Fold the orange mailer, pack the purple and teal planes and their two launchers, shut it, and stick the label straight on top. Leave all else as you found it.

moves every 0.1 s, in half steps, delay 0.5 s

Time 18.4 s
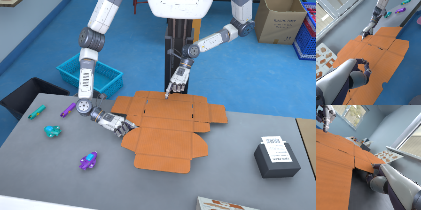C547 R461714405546587480580450467000t532578595i529610622m505540564r490538559l478538554e421644489 L517708464492598485549517586000t533422595i529390621m505460564r490462558l478462554e606651530

R504488494500486500500 L502524498
R507478487500466500500 Li500501501
R513468489502450500500
R520462500502448500500i502503499e512468425
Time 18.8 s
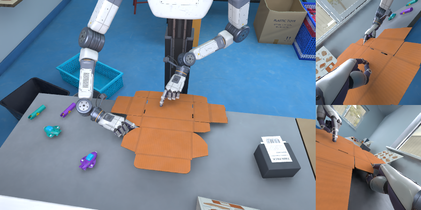C547 R461714405546587480580450467000t532578595i529610622m505540564r490538559l478538554e421644489 L511711454488597479548524584000t533422595i529391621m505460564r490462558l478462554e600655525

R525458518502452504500i503504499 Li501505502
R531462536501458512500i504506498 Li501505502
R530470550502472522500i507507497 Li501506502
R524474556500490530500i508506497
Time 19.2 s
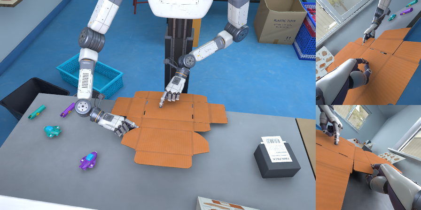C547 R462712405547587484583450474000t532578595i527608622m505540564r490538559l478538554e422642484 L510713454486596476548528583000t533422595i528387620m505460564r490462558l478462554e599655525

R518478557498506532500i506506497 Li501507503
R516482557498514530500i506506497
R514486557500518526500 Li501508503
R514490555502520524500
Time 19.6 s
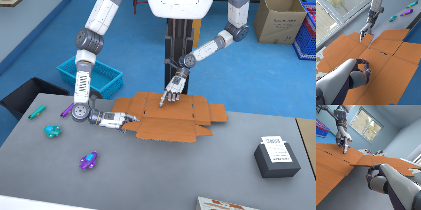C547 R465704407547588500588453499000t532578595i524607623m505540564r490538559l478538554e422637475 L510713454485596475548529583000t533422595i528387620m505460564r490462558l478462554e600655526

R516500557502520520500e459472545 Li500509503
R514510555503520516500
R514518555503520512500i507503499
R514522549503522512500i507502499
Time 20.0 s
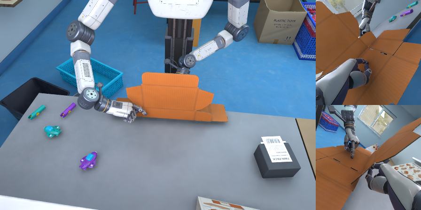C547 R468700417529596500596471499000t532578595i529610621m505540564r490538559l478538554e410634486 L510713454485596475547529583000t533422595i529387620m505460564r490462558l478462554e600655526

R511518537503516508500i507500500 Li498504502
R508512521502508504500i505499500
R500500496500494498500i503498501 Li498504502
R494490474499480492500i503497501 Li497504502
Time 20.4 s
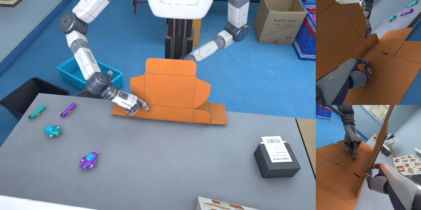C547 R469699425516599497598484486000t532578595i527612620m505540564r490538559l478538554e402629495 L510713453485596476548529583000t533422595i530391621m505460564r490462558l478462554e599655526

R488484453497470486500i502497501
R485484439497466482500i501497501 Li497503501
R485496433498466476500i500496501 L504512498506498496500
R487510429500470468500i500496502 Li498503501
